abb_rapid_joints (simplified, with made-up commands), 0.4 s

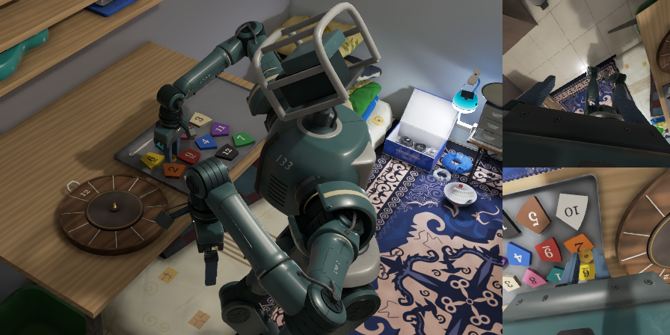R joints 57 92 -77 122 -100 73 -107, 314 -409 89, 0 0 -100, 67 74 0, 25. L joints 123 63 -85 118 -59 111 -118, 329 259 387, 0 0 -100, 0 -100 0, 110. Torso joints 374. Base. Camera 495 1154 1412, -20 -73 -65, -98 21 6
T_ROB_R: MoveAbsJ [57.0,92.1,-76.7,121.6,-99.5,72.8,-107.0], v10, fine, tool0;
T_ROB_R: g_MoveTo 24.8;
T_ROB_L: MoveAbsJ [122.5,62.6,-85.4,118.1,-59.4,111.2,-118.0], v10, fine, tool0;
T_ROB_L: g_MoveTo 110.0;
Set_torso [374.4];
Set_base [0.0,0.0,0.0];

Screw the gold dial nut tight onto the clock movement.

T_ROB_R: MoveAbsJ [64.0,68.6,-76.3,108.3,-102.7,82.8,-119.9], v400, fine, tool0;
T_ROB_R: g_MoveTo 0.4;
T_ROB_L: MoveAbsJ [122.3,62.8,-85.5,118.4,-59.6,111.0,-118.0], v10, fine, tool0;
Set_torso [376.3];
